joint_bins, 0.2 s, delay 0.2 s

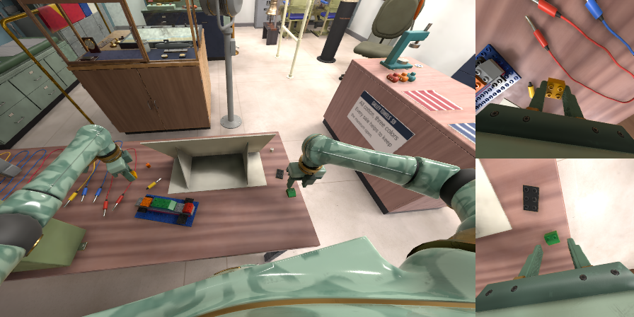R joints 37 61 -57 116 90 -99 88, 362 -308 69, 0 1 -100, -15 -99 -1, 49. L joints 55 31 -45 59 85 -108 -21, 559 330 64, -1 0 -100, 94 34 -1, 30. Torso joints 383. Base. Camera 123 -18 613, 60 -14 -79, -23 -97 0

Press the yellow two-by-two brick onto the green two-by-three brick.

128 128 128 128 128 127 129 114 128 128 128 127 128 128 127 47 128 121 123 133
